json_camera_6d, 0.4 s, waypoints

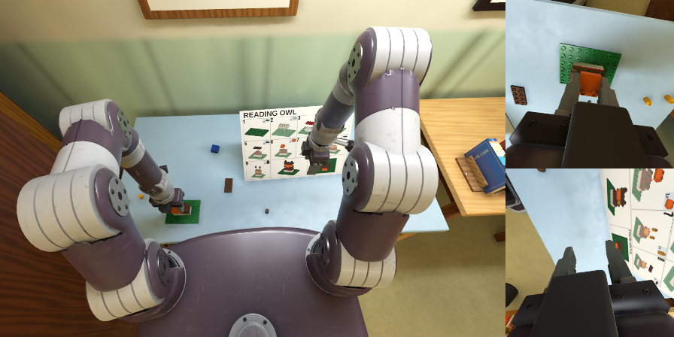R 195 -15 813, 0 48 88, -1 -88 48, 49. L -275 141 865, 0 48 88, -100 0 0, 31. Base. Camera 921, 0 -48 -88
{"right": {"position": [0.195, -0.015, 0.813], "rotation": [-1.000, 0.010, -0.010, -0.014, -0.879, 0.477], "gripper": 0.049}, "left": {"position": [-0.275, 0.141, 0.865], "rotation": [-0.004, 0.877, -0.480, -1.000, -0.003, 0.002], "gripper": 0.031}, "base": [0.000, 0.000, 0.000]}

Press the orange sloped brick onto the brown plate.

{"right": {"position": [0.195, -0.015, 0.813], "rotation": [-1.000, 0.010, -0.011, -0.014, -0.878, 0.478], "gripper": 0.049}, "left": {"position": [-0.275, 0.143, 0.869], "rotation": [0.005, 0.881, -0.472, -1.000, 0.004, -0.005], "gripper": 0.021}, "base": [0.000, 0.000, 0.000]}
